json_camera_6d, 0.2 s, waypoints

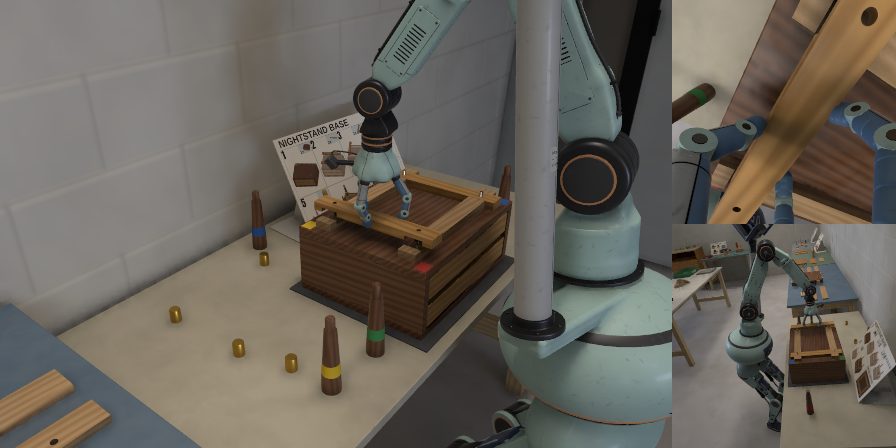R 81 -17 1191, 1 88 47, 62 -37 69, 66, tips 0 -26 148, 43 23 147, -42 24 147. Base. Camera 752, -1 -88 -47
{"arm": {"position": [0.081, -0.017, 1.191], "rotation": [-0.782, -0.282, 0.556, 0.623, -0.375, 0.687], "gripper": 0.066, "thumb": [0.000, -0.026, 0.148], "index": [0.043, 0.023, 0.147], "middle": [-0.042, 0.024, 0.147]}, "base": [0.000, 0.000, 0.000]}

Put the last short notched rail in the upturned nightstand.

{"arm": {"position": [0.081, -0.015, 1.192], "rotation": [-0.779, -0.283, 0.560, 0.627, -0.378, 0.681], "gripper": 0.052, "thumb": [0.000, -0.002, 0.137], "index": [0.032, 0.005, 0.144], "middle": [-0.031, 0.005, 0.144]}, "base": [0.000, 0.000, 0.000]}
